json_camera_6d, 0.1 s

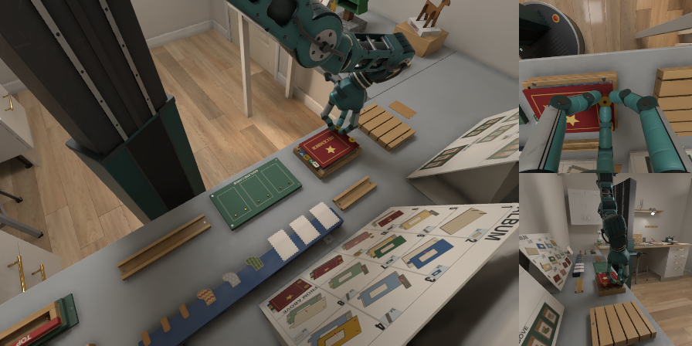R 239 -142 765, 0 57 82, 100 0 0, 15, tips 0 -16 152, 13 8 152, -14 8 152. Base. Camera 607, -1 -57 -82
{"arm": {"position": [0.239, -0.142, 0.765], "rotation": [-0.001, -0.820, 0.572, 1.000, -0.003, -0.003], "gripper": 0.015, "thumb": [0.000, -0.016, 0.152], "index": [0.013, 0.008, 0.152], "middle": [-0.014, 0.008, 0.152]}, "base": [0.000, 0.000, 0.000]}

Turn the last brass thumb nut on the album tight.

{"arm": {"position": [0.239, -0.142, 0.765], "rotation": [0.086, -0.817, 0.571, 0.996, 0.066, -0.056], "gripper": 0.000, "thumb": [0.000, -0.007, 0.149], "index": [0.002, 0.002, 0.146], "middle": [-0.003, 0.002, 0.147]}, "base": [0.000, 0.000, 0.000]}
